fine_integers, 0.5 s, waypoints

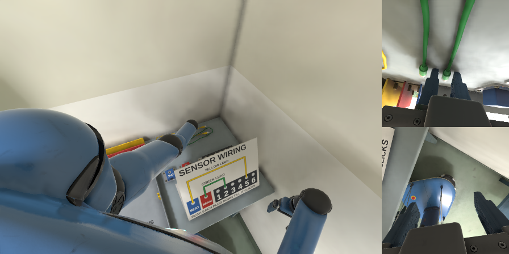R 395 -237 131, 0 0 -100, 0 -100 0, 94. L 474 385 18, -56 35 -75, -53 -85 0, 24. Base. Head 29 51. Camera 96 36 874, 56 31 -77, 48 -88 0
39490,-23713,13134,-31415,-3,-27,9400,47426,38453,1823,-26673,7632,10004,2391,0,0,0,5023,8851

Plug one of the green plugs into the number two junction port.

39571,-23676,13119,-31420,-4,-13,9400,47444,38454,1692,-26673,7633,10007,0,8,3,0,5019,8853
